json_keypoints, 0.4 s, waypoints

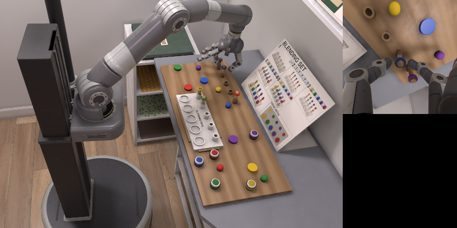R 655 293 87, -4 2 -100, -87 50 5, 36, tips 0 -31 176, 30 123 159, 0 28 178, -30 125 157. Base. Camera 179 -943 1098, 13 67 -73, 99 -12 7
{"arm": {"points": [659.5, 289.9, 206.5, 678.8, 279.1, 85.4, 630.7, 306.7, 87.9], "thumb": [0.0, -30.7, 176.1], "index": [30.3, 122.7, 158.8], "middle": [0.0, 28.2, 177.8], "ring": [-30.3, 124.7, 156.9]}, "base": [0.0, 0.0, 0.000]}

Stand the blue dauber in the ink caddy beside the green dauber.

{"arm": {"points": [659.4, 289.3, 203.5, 673.5, 281.1, 82.5, 635.1, 303.2, 84.7], "thumb": [0.0, -23.5, 176.1], "index": [30.3, 124.9, 157.3], "middle": [0.0, 22.8, 177.8], "ring": [-30.3, 125.9, 156.6]}, "base": [0.0, 0.0, 0.001]}
